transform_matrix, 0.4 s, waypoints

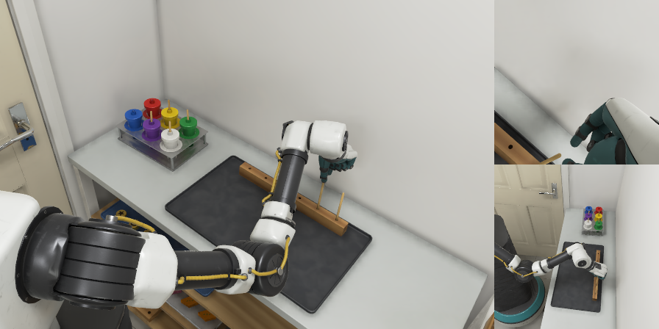R 560 -520 1018, 0 0 -100, 92 -39 0, 7, tips 15 31 124, 16 63 125, 6 43 74, -10 40 66, -22 40 59. Base. Camera -312 -401 1815, 73 7 -67, 15 -99 5
matrix: 0.389 0.921 0.001 0.560 0.921 -0.389 -0.002 -0.520 -0.002 0.002 -1.000 1.018; gripper: 0.007; thumb: 0.015 0.031 0.124; index: 0.016 0.063 0.125; middle: 0.006 0.043 0.074; ring: -0.010 0.040 0.066; little: -0.022 0.040 0.059
base: 0.000 0.000 0.000

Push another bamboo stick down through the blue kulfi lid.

matrix: 0.389 0.921 0.002 0.560 0.921 -0.389 -0.004 -0.516 -0.003 0.003 -1.000 1.000; thumb: 0.015 0.030 0.124
